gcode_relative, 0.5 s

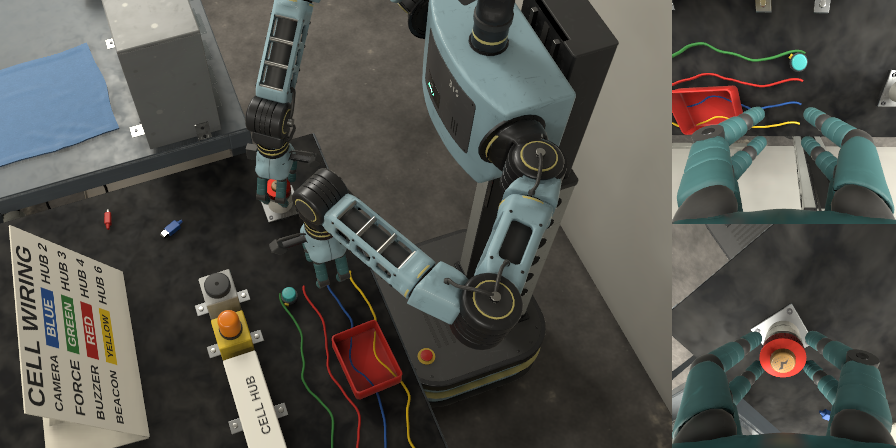R 444 -35 992, 0 0 -100, 52 85 0, 44, tips 19 -30 131, 19 30 131, -19 30 131, -19 -30 131. L 425 194 1053, 0 0 -100, 0 -100 0, 40, tips 19 28 131, 19 -28 131, -19 -28 131, -19 28 131. Base. Camera 621 884 2344, -16 -50 -85, -94 33 -2

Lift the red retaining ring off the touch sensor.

T1 G91 G1 X0.1 Y-0.4 Z-0.1 A0.0 B0.0 C0.0 S35.3
T1 M100 (thumb) 0.0 4.5 0.0
T1 M100 (index) 0.0 -4.9 0.0
T1 M100 (middle) 0.0 -5.0 0.0
T1 M100 (ring) 0.0 4.7 0.0
T2 G91 G1 X0.4 Y-0.6 Z-0.1 A0.0 B0.0 C0.0 S40.1
